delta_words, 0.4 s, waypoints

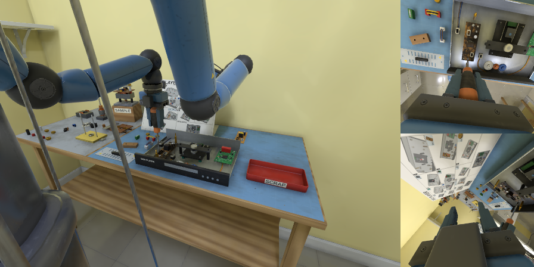R 7 194 816, -68 60 43, 11 66 -74, 50. L -167 268 656, 0 100 0, 93 0 -38, 30. Base. Camera 436, 0 43 90, 100 -1 0

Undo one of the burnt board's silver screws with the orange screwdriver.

R near 1 L down 10 ccw 7 close 30 B500500500
